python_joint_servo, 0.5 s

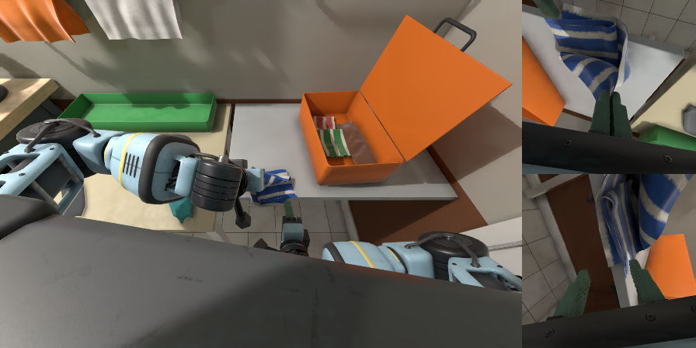R joints 72 24 -109 124 -28 -99 7, 384 -37 782, 90 13 -42, 42 8 91, 53. L joints 98 33 -90 136 35 -95 -74, 427 82 888, 58 -10 -81, -7 98 -17, 2. Torso joints 408. Base. Head 9 57. Camera 182 11 1300, 53 9 -84, 16 -99 0
right.servo_j([1.263, 0.410, -1.907, 2.164, -0.491, -1.720, 0.116])
right.gripper.move(0.053)
left.servo_j([1.704, 0.578, -1.574, 2.369, 0.613, -1.653, -1.288])
left.gripper.move(0.002)
torso.move(0.408)
base.move(0.000, 0.000, 0.000)
head.move(0.160, 0.999)

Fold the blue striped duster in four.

right.servo_j([1.249, 0.390, -1.918, 2.126, -0.527, -1.716, 0.130])
left.servo_j([1.704, 0.578, -1.574, 2.369, 0.612, -1.653, -1.288])
left.gripper.move(0.000)
head.move(0.160, 0.998)
